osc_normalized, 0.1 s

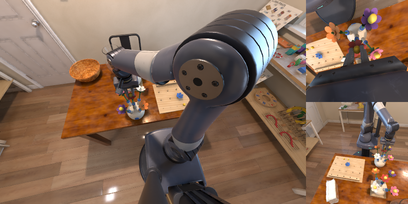R 349 228 274, 0 0 -100, -5 100 0, 20. Base. Head -8 60. Camera 7 145 745, 50 -7 -86, -13 -99 0

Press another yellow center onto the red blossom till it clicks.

[-0.002, 0.002, -0.018, 0.000, 0.000, 0.000, 1.00, 0.000, 0.000, 0.000, 0.000, 0.000]
